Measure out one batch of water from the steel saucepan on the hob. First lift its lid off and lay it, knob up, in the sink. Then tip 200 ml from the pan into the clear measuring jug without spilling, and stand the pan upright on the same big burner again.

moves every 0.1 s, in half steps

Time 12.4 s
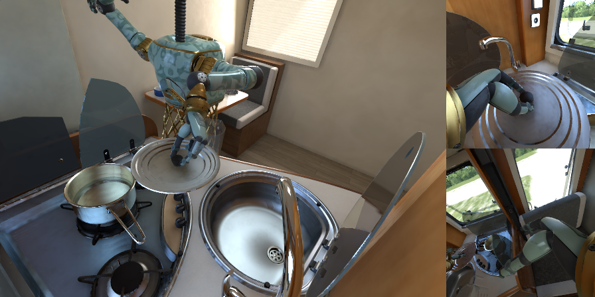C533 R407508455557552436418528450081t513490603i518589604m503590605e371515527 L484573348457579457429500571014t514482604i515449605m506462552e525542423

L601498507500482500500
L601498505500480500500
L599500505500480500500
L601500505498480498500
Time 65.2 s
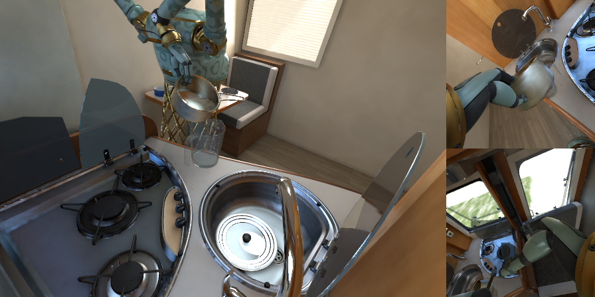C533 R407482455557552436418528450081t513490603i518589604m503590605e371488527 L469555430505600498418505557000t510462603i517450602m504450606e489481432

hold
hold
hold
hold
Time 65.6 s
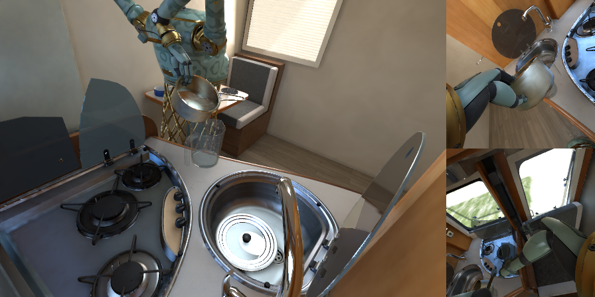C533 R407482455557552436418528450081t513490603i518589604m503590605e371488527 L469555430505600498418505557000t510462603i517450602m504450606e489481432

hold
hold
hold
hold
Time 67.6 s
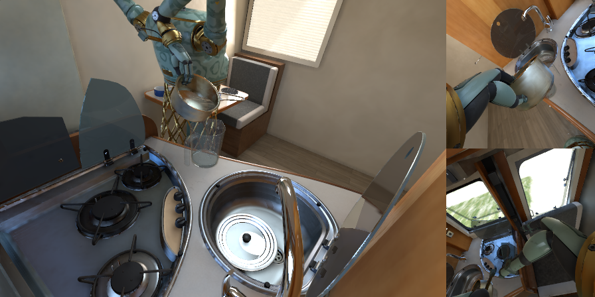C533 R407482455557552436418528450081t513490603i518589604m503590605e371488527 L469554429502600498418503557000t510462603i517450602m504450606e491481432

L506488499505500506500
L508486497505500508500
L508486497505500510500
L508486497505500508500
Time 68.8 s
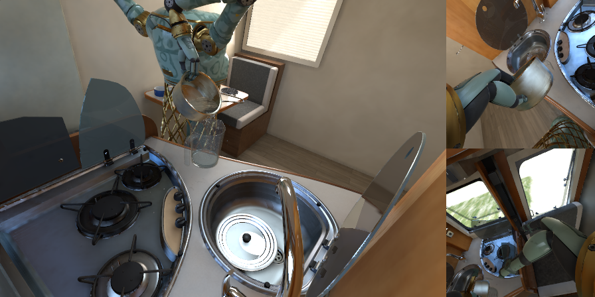C533 R407482455557552436418528450081t513490603i518589604m503590605e371488527 L472549427484598510419481555000t511462603i517450603m504450606e511487431

L506492499502500502500
L506492499500500504500
L504490502500500504500
L504490502500500502500
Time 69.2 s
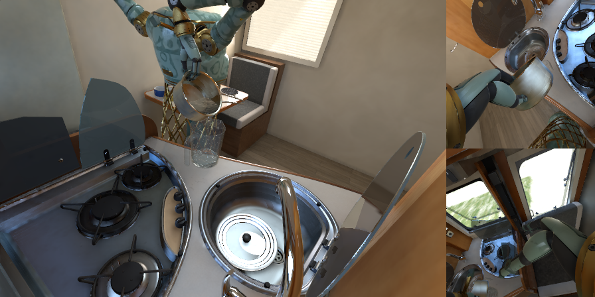C533 R407482455557552436418528450081t513490603i518589604m503590605e371488527 L473548426480597513420476554000t511462603i517450603m504450606e516490431

L504492500502500502500
L504492500502500502500
L504492500500500502500
L504492502500500504500
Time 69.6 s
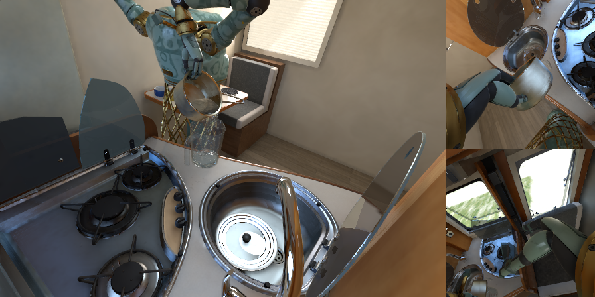C533 R407482455557552436418528450081t513490603i518589604m503590605e371489527 L474547425477596515421472554000t511462603i517450603m504450606e519492431

L506492501502500504500
L506494501502500502500e513520491
L504494500500500502500
L504494500500500502500
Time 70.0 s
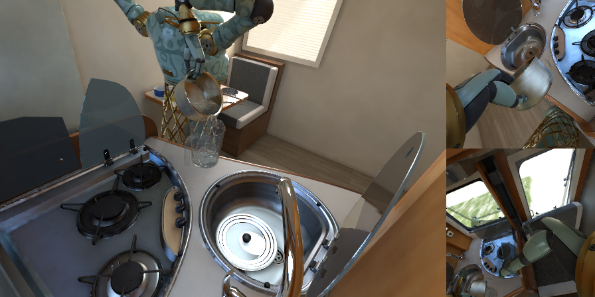C533 R407482455557552436418528450081t513490603i518589604m503590605e371489527 L475547424473595518422468553000t511462603i517450603m504450606e522497430

L504492500500500502500
L504492502500500502500
L502494504500500500500
L500496504
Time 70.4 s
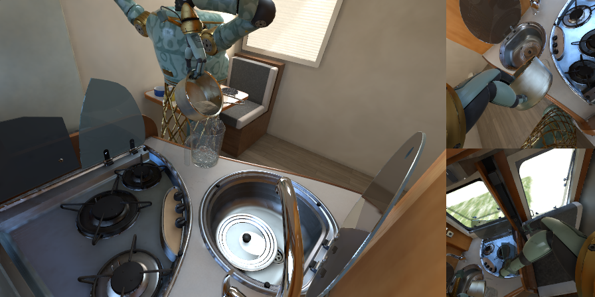C533 R407482455557552436418528450081t513490603i518589604m503590605e371489527 L475546424471594519422465553000t511462603i517450603m504450606e524499430

L500496504500500498500
hold
Lt506479489m500513493
hold
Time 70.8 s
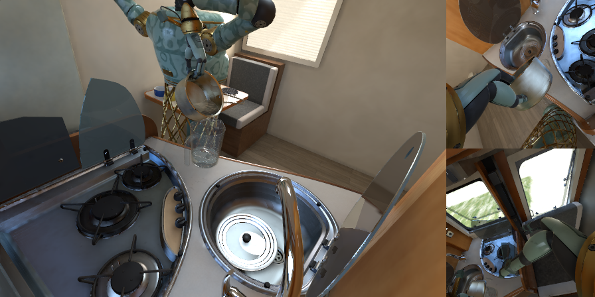C533 R407482455557552436418528450081t513490603i518589604m503590605e371489527 L475546424471594520422465553000t511462603i517450603m504450606e524499430

hold
L498496504
L497498506496500496500
L495500509495500492500e485492490
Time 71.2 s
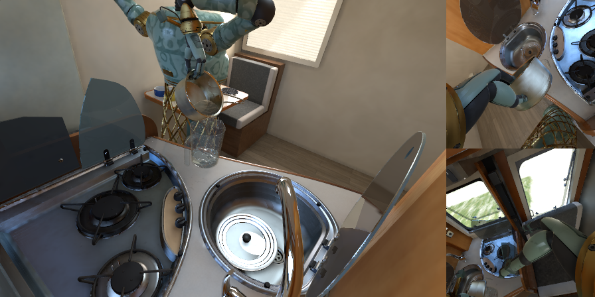C533 R407482455556552436418528450081t513490603i518589604m503590605e371489527 L475547424472594518422466553000t511462603i517450603m504450606e524498430

L493502509493500491500e477486490
L489504509491500487500e469472495
L487504513490500485500e459466496
L486506516490500485500e453464497
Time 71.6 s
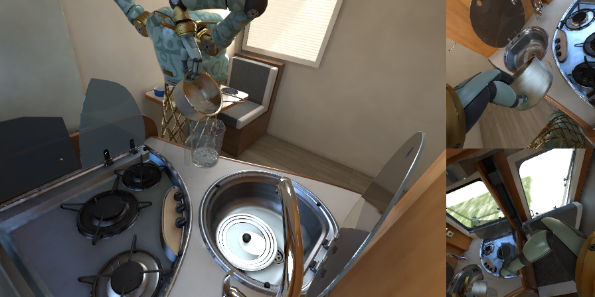C533 R407482455556552436418528450081t513490603i518589604m503590605e371489527 L473548426480597513420476555000t511462603i517450603m504450606e517493428

L486508516488500483500e445464498
L486510516488500481500e439464499
L485510514488500481500e436470501
L487512513488500481500e434474501
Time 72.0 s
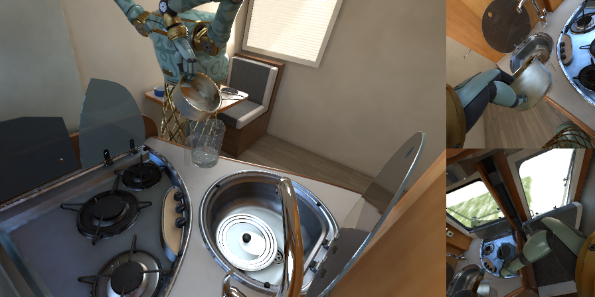C533 R407482455556552436418528450081t513490603i518589604m503590605e371488527 L470551428491599506418490556000t511462603i517450603m504450606e504486429

L489512513488500481500e432480503
L491510513488500483500e435482509
L491510511488500483500e435484513
L493506511488500483500e441490512
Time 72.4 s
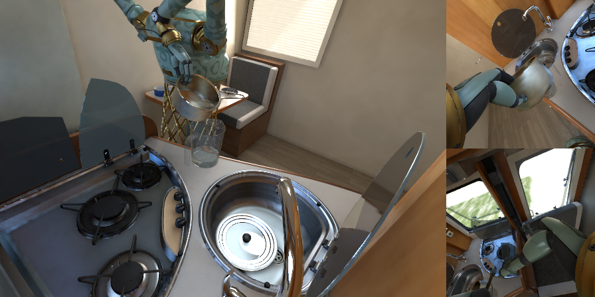C533 R407482455556552436418528450081t513490603i518589604m503590605e371488527 L468555430505600497418506556000t511462603i517450603m504450606e490482431

L493504511490500485500e449496510
L493500511491500489500e459498509
L495498511493500489500e465500508
L497498508493500491500e471498507
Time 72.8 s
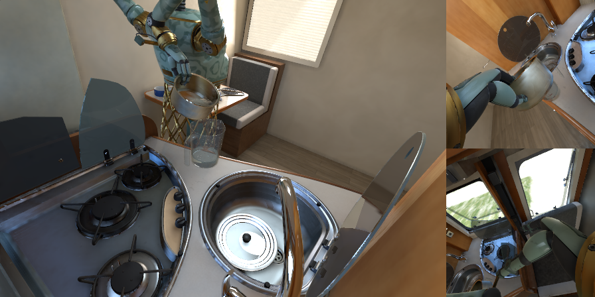C533 R407482456557552436418528450081t513490603i518589604m503590605e371489527 L467556431513599491418515556000t511462603i517450603m504450606e481482433

L499498506495500492500e478500504
hold
L500496502498500496500
hold
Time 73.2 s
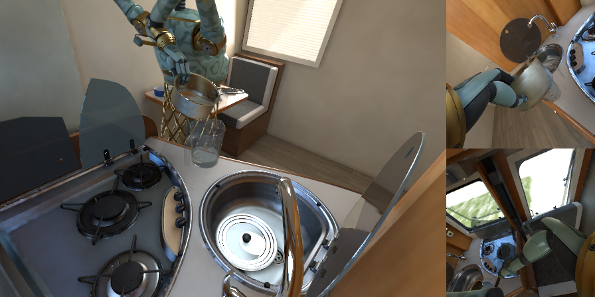C533 R406482456557552436418528450081t513490603i518589604m503590605e371488527 L466556431515598490419518555000t511462603i517450603m504451606e478482434

hold
Lt505478489
hold
L502496504
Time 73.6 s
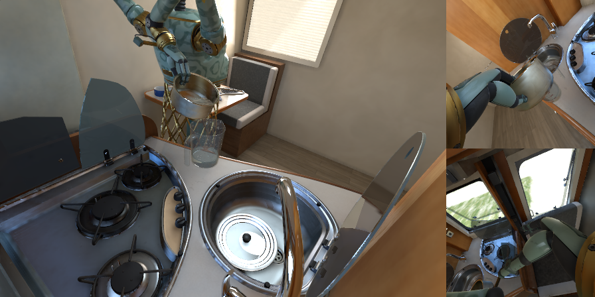C533 R407482455557552436418528450081t513490603i518589604m503590605e371488527 L466556431515598490419518555000t510462603i517450602m504450606e478482434

hold
hold
hold
hold
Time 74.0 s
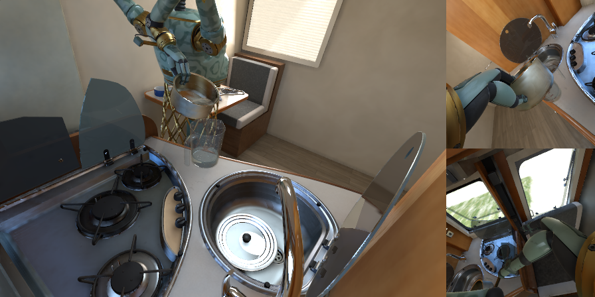C533 R407482456557552436418528450081t513490603i518589604m503590605e371488527 L466555432515598490419518555000t510463603i517450602m504450606e478482434

hold
hold
hold
hold
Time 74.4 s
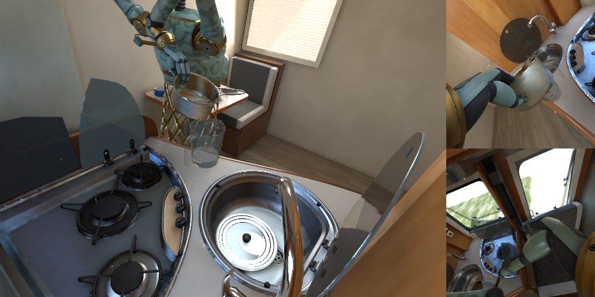C533 R407482455557552436418528450081t513490603i518589604m503590605e371488527 L466556432515598490419518555000t510462603i517450602m504451606e478482434

hold
hold
hold
hold
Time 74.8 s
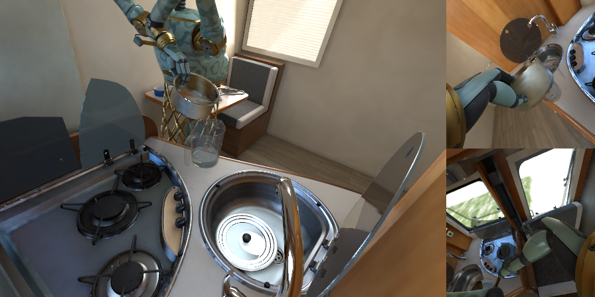C533 R407482456557552436418528450081t513490603i518589604m503590605e371488527 L466555432515598490419518555000t510463603i517450602m504450606e478482434

hold
hold
hold
hold
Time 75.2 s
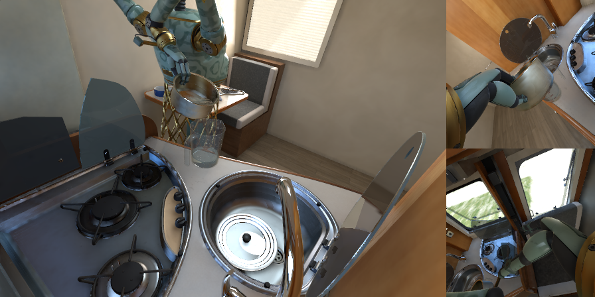C533 R407482455557552436418528450081t513490603i518589604m503590605e371488527 L466556432515598490419518555000t510463603i517450602m504450606e478482434

hold
hold
hold
hold
